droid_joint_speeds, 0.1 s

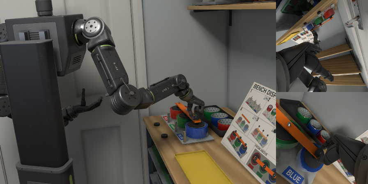R joints -31 24 42 107 18 -63 33, 263 -578 101, 0 0 -100, 55 -83 0, 14, tips 7 21 104, 14 57 105, 6 38 53, -9 36 47, -18 35 43. L joints -21 10 -36 91 137 -60 57, 251 -72 204, 28 -39 88, -1 91 41, 81, tips 13 10 103, 18 -89 104, 3 -90 105, -11 -90 102, -24 -88 86. Torso joints 921. Base. Camera -1088 -735 607, 92 29 -27, 28 -96 -7

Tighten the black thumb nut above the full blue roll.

[0.08, -0.05, -0.01, -0.02, -0.14, -0.07, 0.13, 1.00, 0.000, 0.000, 0.000, 0.000, 0.000, 0.000, 0.000, 0.000, 0.000, 0.000, 0.000, 0.000, 0.000, 0.000, 0.000, 0.00, 0.00, 0.00, 0.00, 0.00, 0.00, 0.00, 0.00, 0.000, 0.000, 0.000, 0.000, 0.000, 0.000, 0.000, 0.000, 0.000, 0.000, 0.000, 0.000, 0.000, 0.000, 0.000, 0.000, 0.000, 0.000, 0.00]
